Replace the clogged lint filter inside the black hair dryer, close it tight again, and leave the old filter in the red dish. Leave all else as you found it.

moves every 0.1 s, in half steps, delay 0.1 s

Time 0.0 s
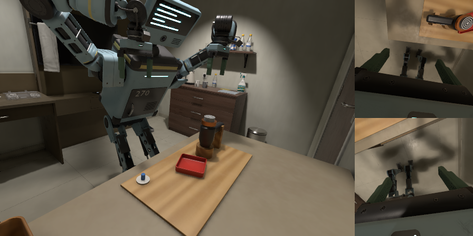C518 R465520418499600500432500427110e388461413 L550513460500600500432500426110e566475533

hold
B501499496
B505495484
B510489468
B514484454
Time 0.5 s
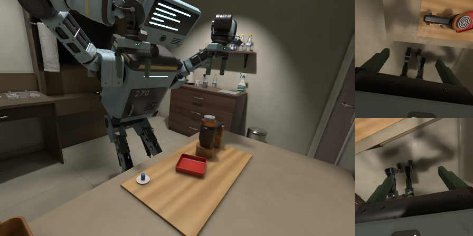C518 R460520415499600500428500430110e383461413 L547513452500600499429500430110e566475524

B517480443
B519477435
B521476430
B520476431
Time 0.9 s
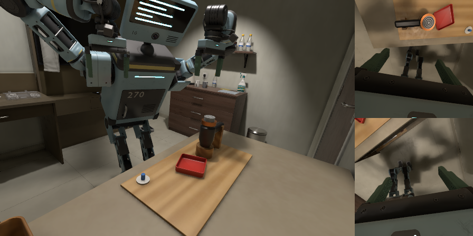C518 R441520402500600500418500443110e367461413 L533513425500600500418500442110e564475498

B519478436
B517480443
B514484454
B510489467
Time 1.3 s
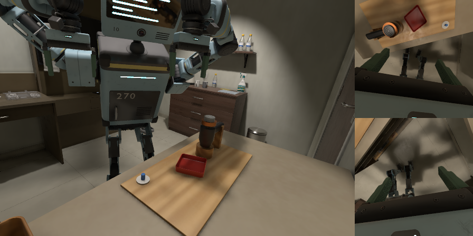C518 R415520392500600501408500461110e342461419 L509513395500600500408500460110e554475456

B505495483
hold
hold
hold
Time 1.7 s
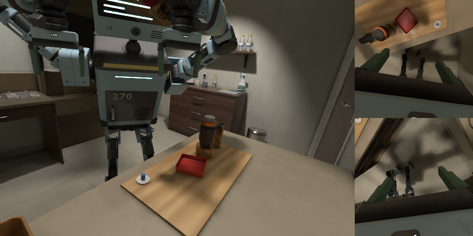C518 R411520391500600501407500464110e339461420 L506513392500600500407500463110e551475451

hold
hold
L521512511500514500500
L548524525500530500500
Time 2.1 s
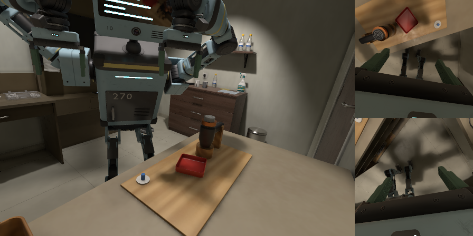C518 R411520391500600501407500464110e339461420 L506513392500600500407500464110e552475451

L569534534500536500500
L581542541500536500500e565536551
L583546542501534502500e565540557
L581550541500534500500e558544557
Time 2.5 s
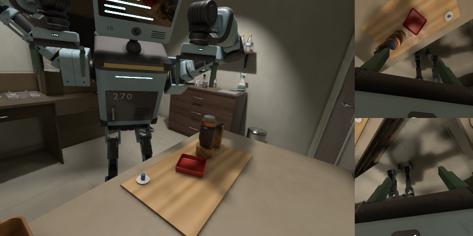C518 R411520391500600501407500464110e339461420 L522521400500600499400500490110e564482459

L577560540502536499500e554550556
L567564534502534499500e544548550
L547564523500534500500e532544535
L524556512500532500500e520534520
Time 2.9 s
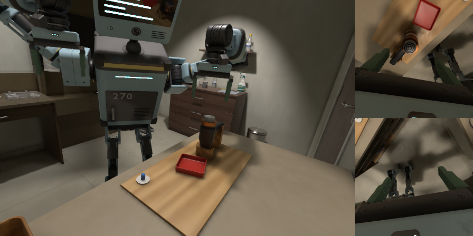C518 R411520391500600501407500464110e339461420 L538534407500600500401500517110e576492471

L507532504502520499500e508516506
Le500500500
hold
hold
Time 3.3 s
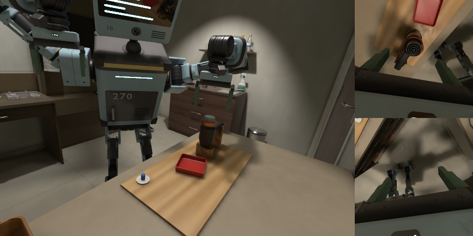C518 R411520391500600501407500464110e339461420 L539540409500600501404500529110e578496474

hold
hold
L501518496500500500466
L500538492
L501546496
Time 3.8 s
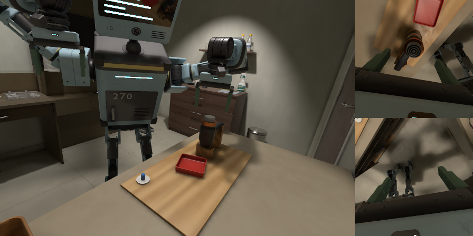C518 R411520391500600501407500464110e339461420 L539543408500600501404500529099e578497473

L499544498
L500544500
L500542500
L500532500
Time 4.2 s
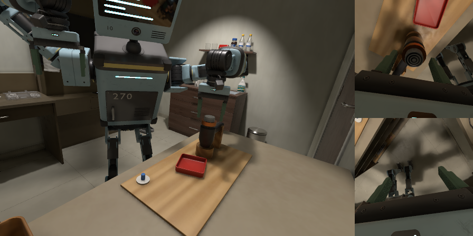C518 R411520391500600501407500464110e339461420 L539553408500600501404500529076e579501473

L500520500
hold
L500502500
L500500500500500500460
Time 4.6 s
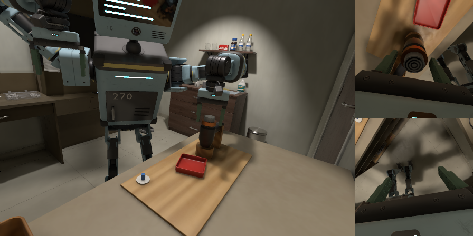C518 R411520391500600501407500464110e339461420 L539556408500600501404500529076e580503473

L500500500500500500460
L500500500500500500460
L500500500500500500490
L500500500500500500490
L500500500500500500490
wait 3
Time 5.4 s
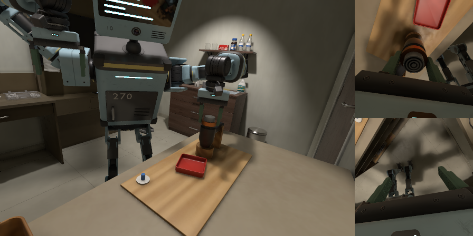C518 R411520391500600501407500464110e339461420 L539556408500600500404500529059e580503473

hold
L500500500500456500500e499490502
L500500500500410500500
L500500500499394498500
L500500500499394498500e499488502
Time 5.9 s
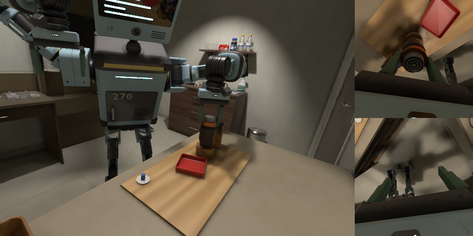C518 R411520391500600501407500464110e339461420 L539556408500600500401500486059e580502473

L502500499500394500500
L502500499500394500500
L500498500499394498500
L500498500499392498500e496486501
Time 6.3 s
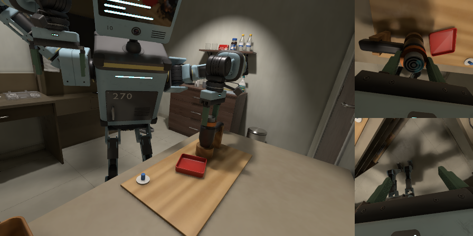C518 R411520391500600501407500464110e339461420 L539556408499600500441500419059e579501473

L500498500499392498500
L500498500500392500500
L500498500500392500500e496486501
L500498500500394500500
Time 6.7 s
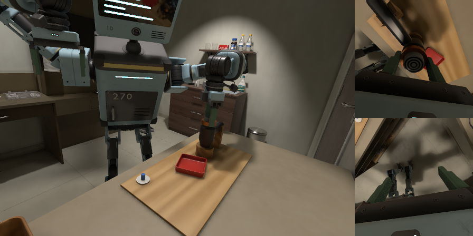C518 R411520391500600501407500464110e339461420 L539556408500600500529500404059e579498474

L500498500502394499500
L500498500502394499500
L500498500500394500500e496486501
L500498500499394498500
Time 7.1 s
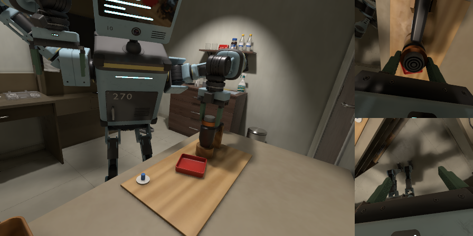C518 R411520391500600501407500464110e339461420 L539556408500600500584500445059e579497474

L500498500499394498500
L500498500500392500500e494484502
L502498499500392500500
L502498499500394500500
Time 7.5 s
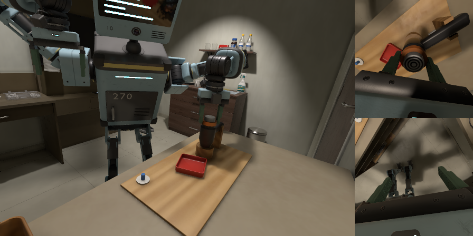C518 R411520391500600501407500464110e339461420 L539556408500600500597500523059e578493474

L500498500500394500500e499502496
L500498500502392499500
L500498500502392499500
L500498500501394498500
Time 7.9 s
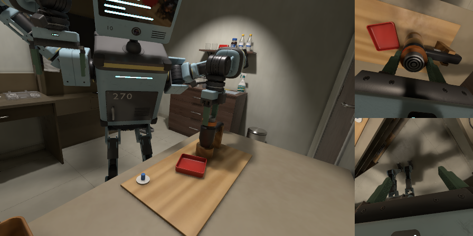C518 R411520391500600501407500464110e339461420 L539556408499600500551500586059e577493474

L500498500501394498500e501506498
L500498500500394500500
L502498499500392500500
L500498500500400500511
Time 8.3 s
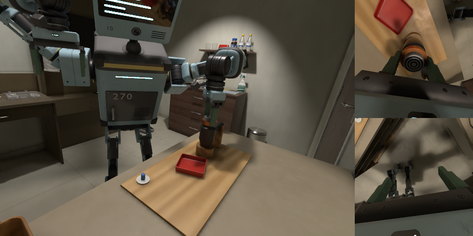C518 R411520391500600501407500464110e339461420 L539556407500600500463500593059e577493474

L500498500499436498500
L500500500499482498500
L501502502500536500500
L500500500500580500500e502506499
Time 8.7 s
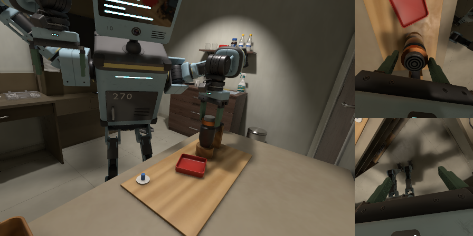C518 R411520391500600501407500464110e339461420 L539556407500600500442500582070e577492474

L500500500500600500500
L500500500500602500500
L500502500500602500500e504512499
L500500500500602500500
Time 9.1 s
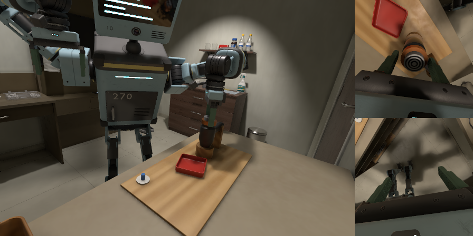C518 R411520391500600501407500464110e339461420 L539556407500600500522500598070e578495474

L500500500500602500500e502506499
L500500500500600500500
L500500500500600500500
L500500500500602500500e501510498
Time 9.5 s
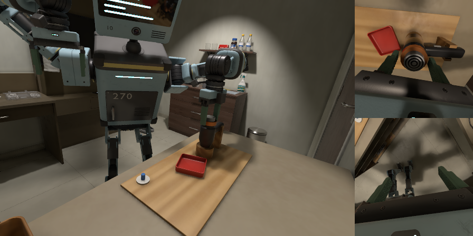C518 R411520391500600501407500464110e339461420 L539556407500600500578500563070e578496474

L500500500500602500500
L500500500500602500500
L500500500500600500500e502508499
L500500500501602502500
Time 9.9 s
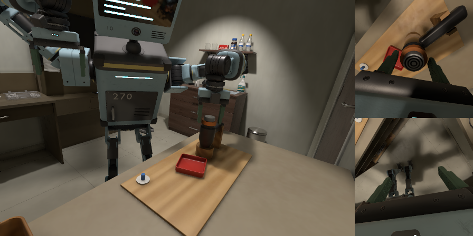C518 R411520391500600501407500464110e339461420 L539556407500600500600500491070e579499473

L500500500501600502500e502506501
L500502500500602500500
L500500500500600500500
L500500500500602500500e502506501
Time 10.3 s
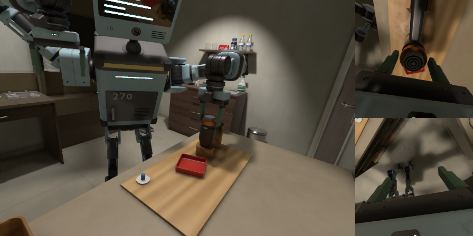C518 R411520391500600501407500464110e339461420 L539556407500600500558500419070e580501473

L500500500500602500500
L500500500500596500460
L500500500500560500460
L500500500500518500460
